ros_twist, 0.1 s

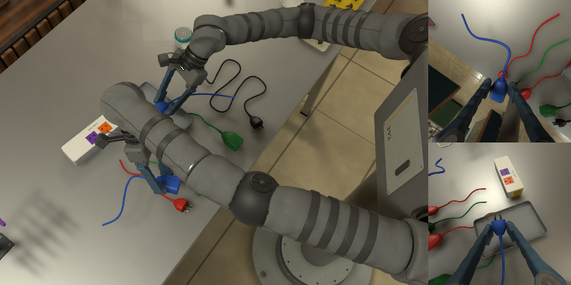R 643 -161 73, 42 41 -81, 69 -72 0, 32. L 605 76 122, -32 30 -90, -10 -95 -28, 40. Camera 480 423 1112, 1 -43 -90, -99 -12 5

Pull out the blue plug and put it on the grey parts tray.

right_twist: {linear: {x: 0.000, y: 0.000, z: 0.000}, angular: {x: 0.00, y: 0.00, z: 0.00}}
right_gripper: {position: 0.000}
left_twist: {linear: {x: 0.070, y: 0.034, z: -0.022}, angular: {x: 0.03, y: 0.02, z: -0.73}}
left_gripper: {position: 0.001}
